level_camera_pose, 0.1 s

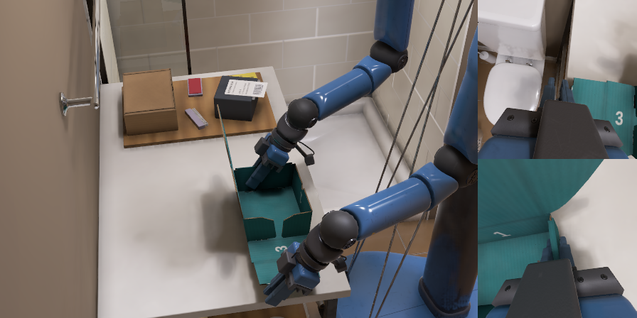R -1 1174 1309, -57 80 -20, -12 15 98, 13. L 37 1155 922, -58 81 -7, -11 0 99, 14. Base. Camera 2057, -2 64 77, 100 3 0
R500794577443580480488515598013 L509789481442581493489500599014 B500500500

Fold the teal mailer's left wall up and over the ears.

R499794577443579479488518598000 L509787483442581493488500599014
